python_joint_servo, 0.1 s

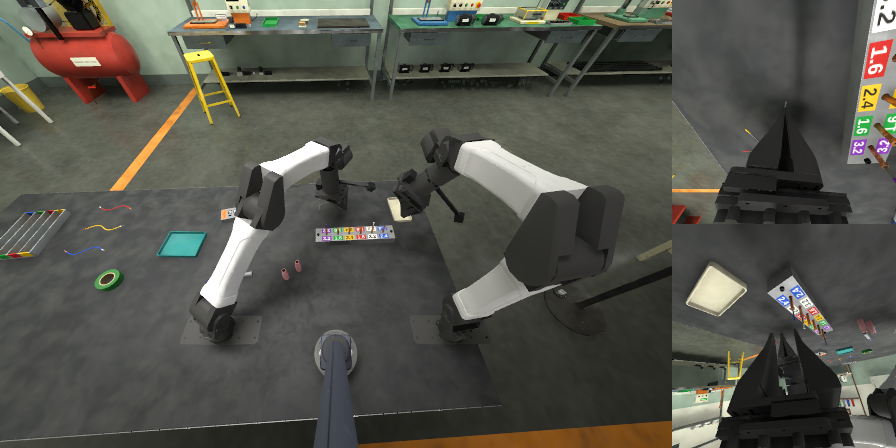R joints 9 -3 106 60 64 -54, 356 -209 133, 19 47 -86, -92 38 0, 26. L joints 35 53 48 73 88 106, 462 -34 34, 7 -8 -99, -94 32 -9, 1. Head 0 52. Camera -85 0 638, 62 0 -79, 0 -100 0
right.servo_j([0.162, -0.048, 1.845, 1.045, 1.121, -0.944])
right.gripper.move(0.026)
left.servo_j([0.604, 0.930, 0.834, 1.274, 1.544, 1.845])
left.gripper.move(0.001)
head.move(-0.001, 0.908)

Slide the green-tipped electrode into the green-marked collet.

left.servo_j([0.604, 0.936, 0.745, 1.345, 1.545, 1.836])
left.gripper.move(0.000)
head.move(-0.001, 0.906)
